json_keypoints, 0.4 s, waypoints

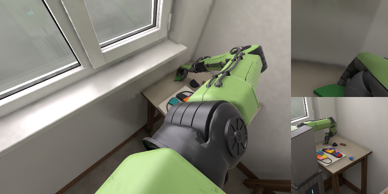R 309 -669 19, 15 25 -96, 86 -51 0, 23, tips 15 20 124, 15 72 125, 7 43 71, -10 40 63. Base. Head -49 56. Camera 97 -54 642, 37 -43 -82, -75 -66 0
{"arm": {"points": [291.3, -700.0, 134.1, 290.3, -658.7, 19.4, 327.1, -680.2, 19.3], "thumb": [15.4, 19.9, 124.1], "index": [15.1, 71.5, 125.0], "middle": [6.5, 43.5, 71.3], "ring": [-9.9, 40.2, 63.4]}, "base": [0.0, 0.0, 0.000], "head": [-0.851, 0.969]}

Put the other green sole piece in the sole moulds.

{"arm": {"points": [291.0, -700.3, 162.8, 292.0, -660.1, 48.2, 324.8, -679.4, 48.0], "thumb": [15.4, 21.8, 123.6], "index": [15.3, 69.5, 124.7], "middle": [6.5, 43.4, 71.1], "ring": [-9.9, 40.2, 63.2]}, "base": [0.0, 0.0, 0.001], "head": [-0.844, 0.969]}
